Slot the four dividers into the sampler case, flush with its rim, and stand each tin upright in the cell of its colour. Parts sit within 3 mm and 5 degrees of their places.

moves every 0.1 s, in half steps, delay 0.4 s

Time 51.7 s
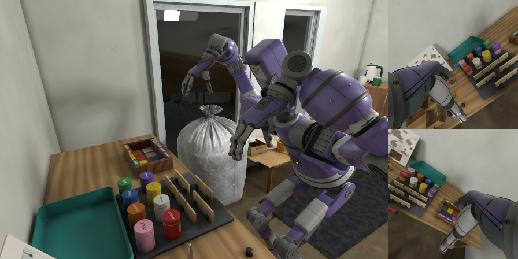C521 R503550488500600500408500460096t515488623i521606624m504606625r487607622e555530562 L535566381500600500592500540096t515512623i521394624m504394625r487393622e605562353

hold
R498504495t500506501i500494501m500494500r500494500 L503500495
R497510485t500511501i500489501m500488500r500488500 L510500485
R497512485t500511501i500488501m500488500r500488500 L522500469
Rt500512500i500488500m500488500r500488500 L534500450
Rt500512500i500489500m500488500r500488500 L545500436
Rt500512500i500489500m500488500r500488500 L553500424
Rt500512500i500489500m500488500r500488500 L556500419
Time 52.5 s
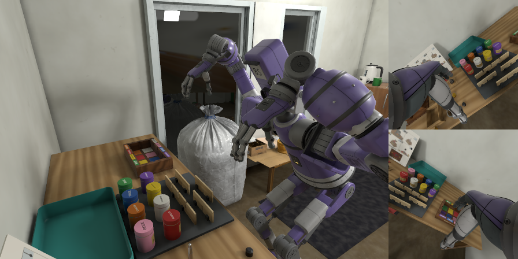C521 R502552486500600500408500460082t515498624i521595626m504596625r488596622e555529560 L537566378500600500592500540096t515512623i521394624m504394625r487393622e608564352

Rt500511500i500489500m500488500r500488500 L557500417
Rt500510500i500488500m500488500r500488500 L557500417
Rt500509500i500489500m500489500r500489500 L556500419
Rt500509500i500494500m500495500r500495500 L553500424
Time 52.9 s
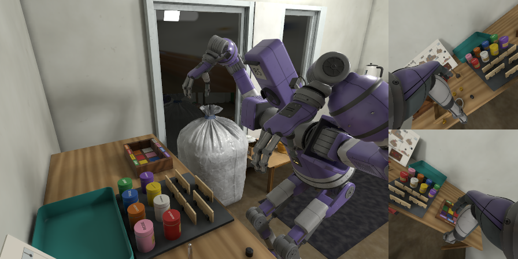C521 R502552486500600500408500460058t515510624i521583626m504583625r488583622e555529561 L547566364500600501592500540096t515512623i521394624m504394625r487393622e617568350

Rt500503500i500496500m500496500r500497500 L549500431
Rt500504500 L538500448
Rt500503499i500496499m500497499 L523500467
Rt501511497i500493498m500496499 L511500483
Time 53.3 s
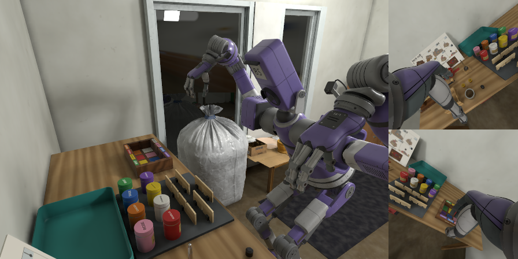C521 R502552486500600500408500460031t515522624i521569626m504569625r488569622e555529561 L559566347500600501592500539096t515512623i521394624m504394625r487393622e629574350

Rt500501500i500501500m500501500 L504500493
Rm500501501
Ri500504501
hold
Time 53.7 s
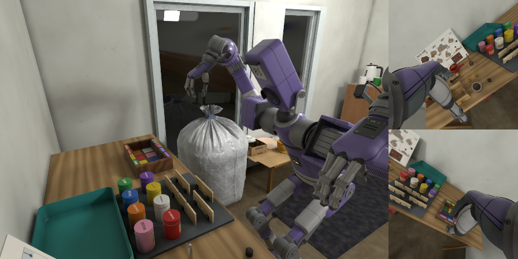C521 R502552486500600500408500460023t515528624i521565625m504566625r488567622e555529561 L566566337500600501592500540096t515512623i521394624m504394625r487393622e634576350

R500494500t500499500 L499494502
R502480501e505480498 L501480503e489488499
R504464500e509462500 L503464502e485478498
R503452499499500502500e510452499 L503452499e479470497
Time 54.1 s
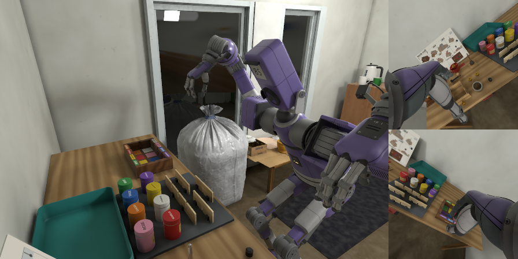C521 R502552486500600500408500460023t515528624i521566625m504566626r488567622e555529561 L567566336500600501592500540096t515512623i521394624m504394625r487393622e634576350

R500448500e509452496 L500450500e471466498
R497454501e506454497 L497454501e479468500
R497462501e504458497 L500460500e486468501
R500462500e504460497 L501462498e488470500
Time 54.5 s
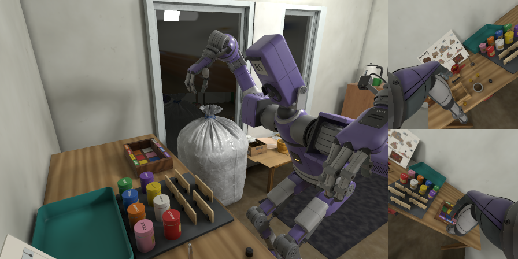C521 R503546486500600500408500460023t515528624i521566625m504566626r488567622e556525560 L567560337500600500592500539096t515512623i521394624m504394625r487393622e632573350

R500462500e504460497 L498464499e492468502
R498466499e501460498 L498466499e497466501
R497472498e500460500 L498470499e506466501
R497486498501500498500e498474499 Le508480502
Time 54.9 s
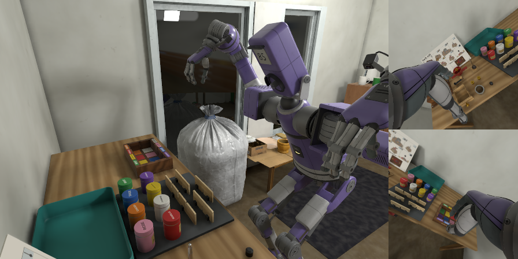C521 R503535486499600500408499460023t515528624i521566625m504566626r488567622e558512559 L567549336500600501592500540096t515512623i521394624m504394625r487393622e626564350

L498500499
hold
hold
R502498501
